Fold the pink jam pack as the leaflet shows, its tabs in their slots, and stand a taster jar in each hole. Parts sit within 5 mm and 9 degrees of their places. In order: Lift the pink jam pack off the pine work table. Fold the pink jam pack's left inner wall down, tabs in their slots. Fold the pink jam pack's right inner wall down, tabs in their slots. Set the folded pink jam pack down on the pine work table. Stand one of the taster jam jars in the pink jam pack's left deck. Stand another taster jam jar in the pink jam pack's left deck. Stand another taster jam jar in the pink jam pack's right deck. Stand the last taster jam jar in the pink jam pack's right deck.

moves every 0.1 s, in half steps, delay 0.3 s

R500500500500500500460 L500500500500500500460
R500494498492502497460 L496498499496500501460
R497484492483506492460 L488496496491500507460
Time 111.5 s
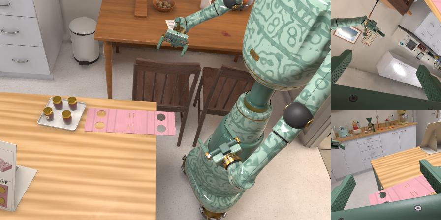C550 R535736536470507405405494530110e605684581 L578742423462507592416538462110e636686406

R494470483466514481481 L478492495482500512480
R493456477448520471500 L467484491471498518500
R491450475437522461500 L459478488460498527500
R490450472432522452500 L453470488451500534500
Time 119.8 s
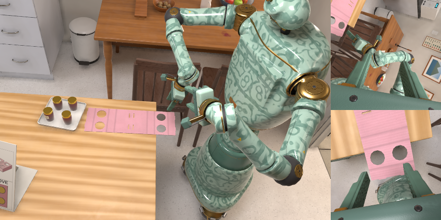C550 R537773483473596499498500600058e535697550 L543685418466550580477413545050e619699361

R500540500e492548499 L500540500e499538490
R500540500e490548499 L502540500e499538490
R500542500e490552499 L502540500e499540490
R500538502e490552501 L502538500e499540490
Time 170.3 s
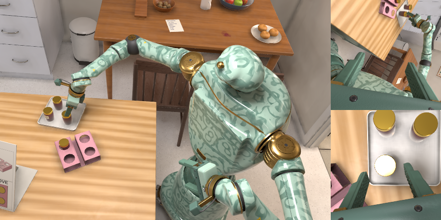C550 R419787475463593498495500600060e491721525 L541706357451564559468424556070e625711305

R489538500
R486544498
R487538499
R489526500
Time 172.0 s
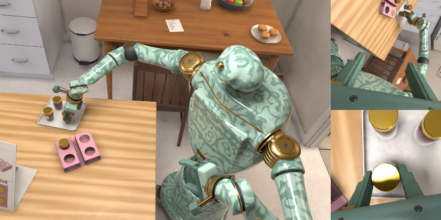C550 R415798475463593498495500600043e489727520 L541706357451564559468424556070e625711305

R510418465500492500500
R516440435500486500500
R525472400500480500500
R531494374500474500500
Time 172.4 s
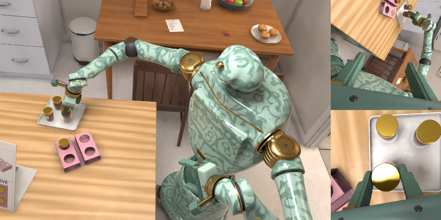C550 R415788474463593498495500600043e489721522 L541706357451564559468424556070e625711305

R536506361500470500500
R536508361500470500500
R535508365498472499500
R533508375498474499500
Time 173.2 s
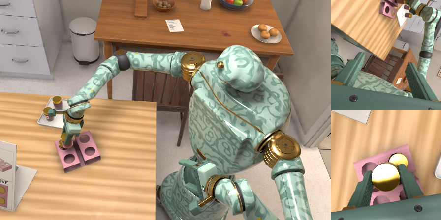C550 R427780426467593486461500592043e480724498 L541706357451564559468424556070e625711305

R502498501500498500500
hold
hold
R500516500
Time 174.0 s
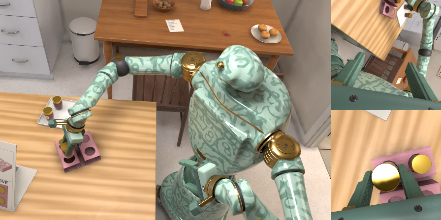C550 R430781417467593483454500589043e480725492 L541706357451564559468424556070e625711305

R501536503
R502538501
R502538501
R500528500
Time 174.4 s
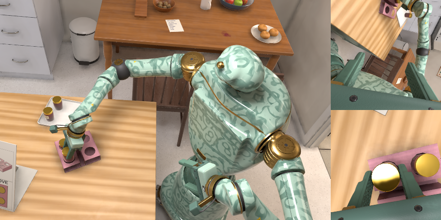C550 R430791417467593483454500589043e480730490 L541706357451564559468424556070e625711305

R500514500
hold
R502498501
hold
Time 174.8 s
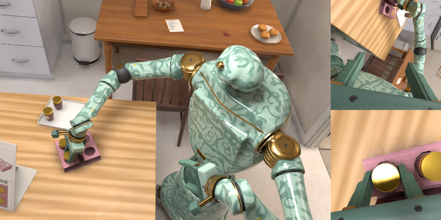C550 R430798417467593483454500589043e481733489 L541706357451564559468424556070e625711305

hold
R500500500
R500502500
R502498501
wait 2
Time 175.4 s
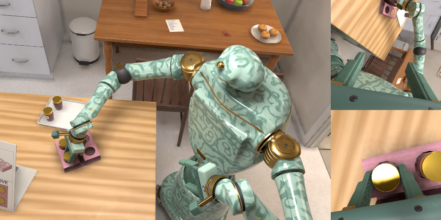C550 R430799417467593483454500589043e482734489 L541706357451564559468424556070e625711305

hold
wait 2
R500498500500500500517
hold
hold
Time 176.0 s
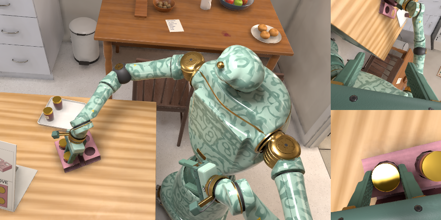C550 R430799417467593483454500589043e482734489 L541706357451564559468424556070e625711305

hold
R499496502
R499484502
R500466506500502500500
R494452524500506500500
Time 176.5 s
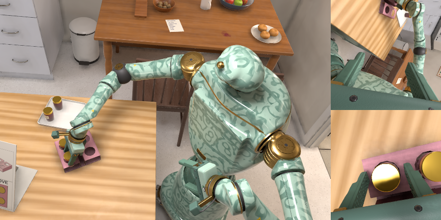C550 R430799417467593483454500589060e482734489 L541706357451564559468424556070e625711305

R486448548500510500500
R472462582499516502500
R463482610499522502500
R458494628499526502500
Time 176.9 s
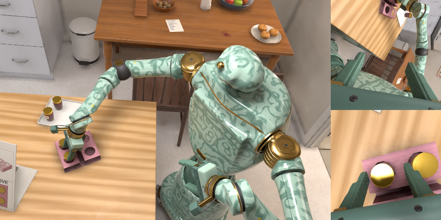C550 R429791421466593484457499590060e481731491 L541706357451564559468424556070e625711305

R458498632500528500500
R458496632499528502500
R457498634499528502500
R457498634499528502500
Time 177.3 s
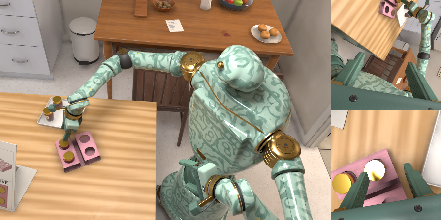C550 R421788444463592490472500596060e483727506 L541706357451564559468424556070e625711305

R459500635500528500500
R459498628499526502500
R462498616501524503500
R471498590501518503500
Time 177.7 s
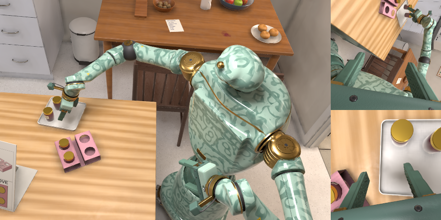C550 R411787472461592497492500600060e488724518 L541706357451564559468424556070e625711305

R482498558499512502500
R492500529500506500500
hold
R500498500
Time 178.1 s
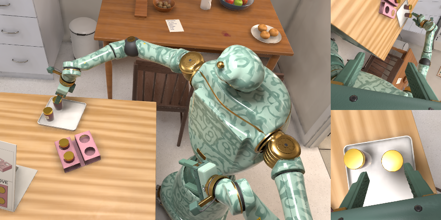C550 R404787493460592502507500600060e490723523 L541706357451564559468424556070e625711305

hold
R500500500
R496510500
R492524499
R486538498
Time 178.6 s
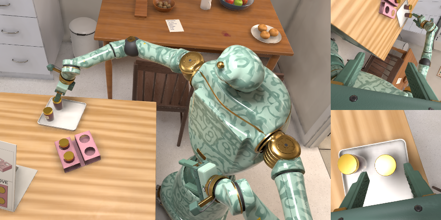C550 R403787496460592503509501600060e490723523 L541706357451564559468424556070e625711305

R482546501
R485540500
R491526501
R496512500
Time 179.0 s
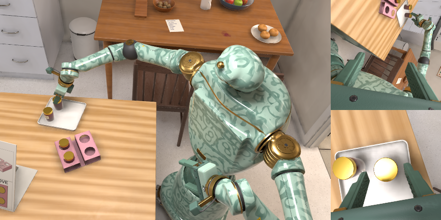C550 R401793496460592503509500600060e489725520 L541706357451564559468424556070e625711305

hold
hold
hold
R500498500500502500460
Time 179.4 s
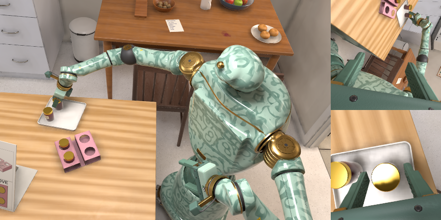C550 R399798496460592503509500600060e488729516 L541706357451564559468424556070e625711305

R500498500500502500460
R502498501500500500460
R502498501502500501490
R500490500500500500490
R500474500500500500490
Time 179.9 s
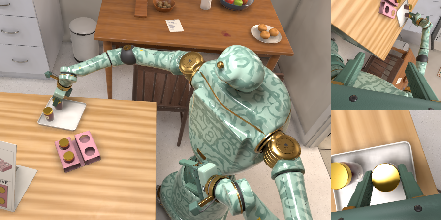C550 R399798496460592504510500599043e488729515 L541706357451564559468424556070e625711305

R500448500
R502422501
R511414489500496500500
R525424471500492500500
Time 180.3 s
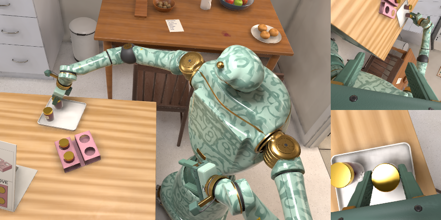C550 R399795496460592504510500599043e488728516 L541706357451564559468424556070e625711305

R545448445500488500500
R565476421500482500500
R579496405500478500500
R585506395498476499500
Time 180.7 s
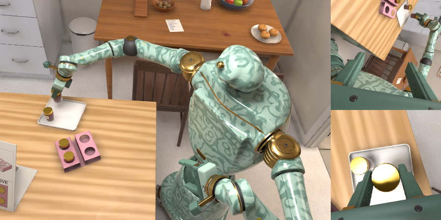C550 R401780494459591503507500600043e489721522 L541706357451564559468424556070e625711305

R586508393499476497500
R589510392499474497500e492502488
R585508395501476498500
R581508399500476500500
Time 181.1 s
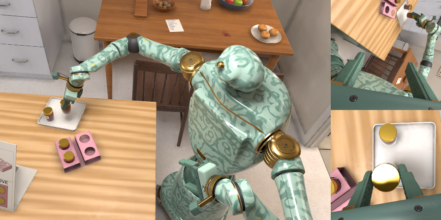C550 R418778472459591496491500600043e491720526 L541706357451564559468424556070e625711305

R570508414498480499500
R551506441498486499500
R529502467
R512500486500496500500
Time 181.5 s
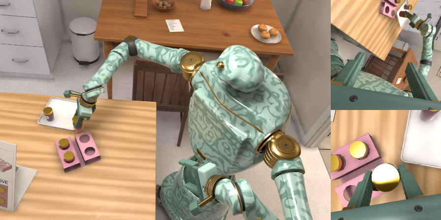C550 R436780451460591489474500596043e489721522 L541706357451564559468424556070e625711305

hold
hold
hold
R502514501
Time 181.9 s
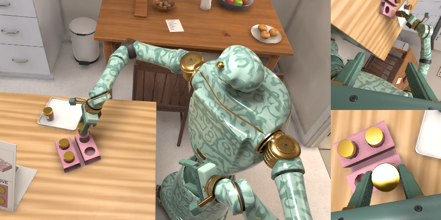C550 R441781444461591487469500595043e488723519 L541706357451564559468424556070e625711305

R500532500
R500538500
R500536500
R502536501
R502538501
